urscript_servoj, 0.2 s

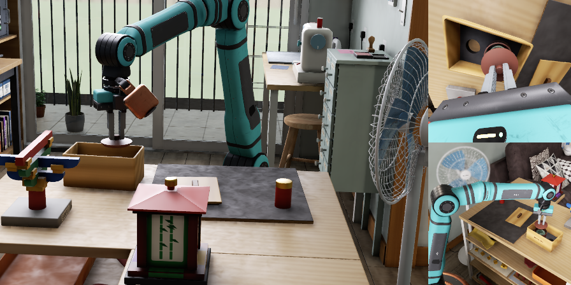R joints 17 12 91 0 78 -55, 741 -210 134, 0 0 -100, -62 79 0, 16. Camera 2402 487 613, -93 -24 -27, -26 97 3
servoj([0.2998, 0.2018, 1.5832, 0.0004, 1.3537, -0.9632])
rq_move(219)

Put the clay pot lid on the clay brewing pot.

servoj([0.3056, 0.2067, 1.5873, -0.0023, 1.3435, -0.9687])
rq_move(238)
